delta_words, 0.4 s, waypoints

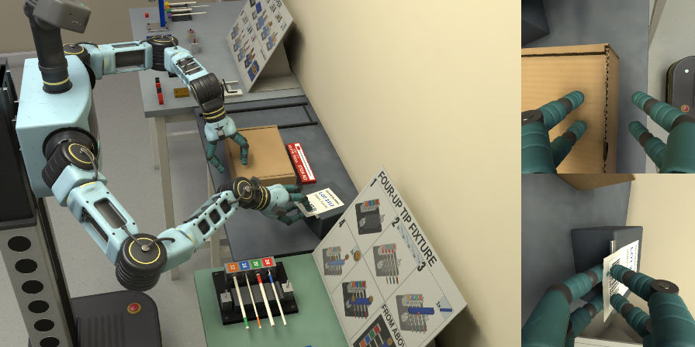R 124 1077 1216, 75 53 39, 47 -85 24, 0, tips 19 -6 132, 19 10 131, -19 10 131, -19 -9 131. L -61 1062 1381, 30 93 -22, -94 26 -21, 49, tips 19 32 131, 19 -33 131, -19 -32 131, -19 32 130. Base. Camera 1157, 1 62 78, 100 -2 0

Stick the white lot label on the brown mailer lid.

R right 1 tipaway 0t500509495i500488494m500488494r500511494 L down 1 tipaway 0 close 1t500500500i500500500m500499500r500500500 B500500500
